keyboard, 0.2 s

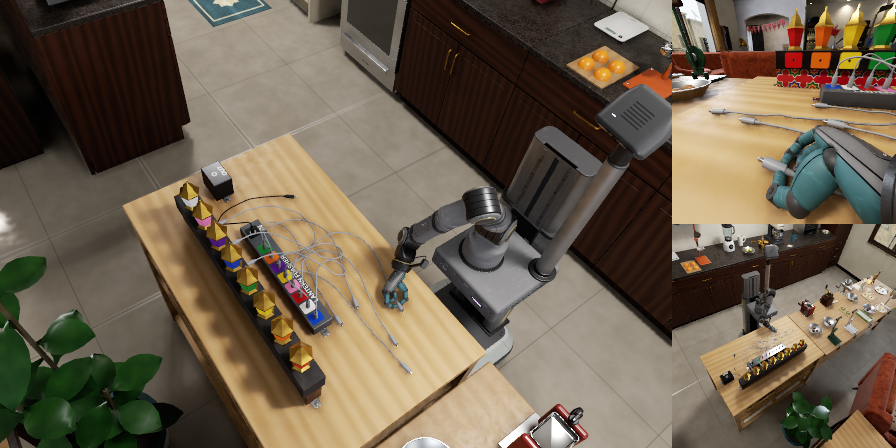R 275 1446 771, 34 73 -59, -90 7 -44, 2, tips 15 28 89, 16 49 91, 5 37 57. Base. Camera 1444, 4 80 60, 100 -5 0

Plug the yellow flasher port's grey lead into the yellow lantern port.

> x2 index 0 -1 -1 middle 0 0 -2
